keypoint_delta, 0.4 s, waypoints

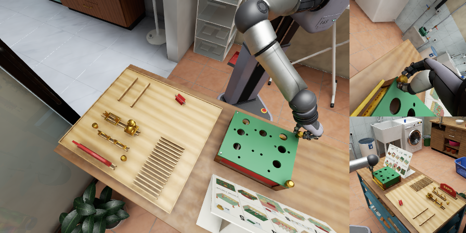R 467 628 265, 0 100 1, 88 0 -47, 20, tips 13 21 105, 21 53 106, 5 55 106, -8 37 47. Base. Camera 748, -2 88 48, 100 3 0

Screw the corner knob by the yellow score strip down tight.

R500500500491500466509500534t500498500i500504500m500504500r500500500 B500500500
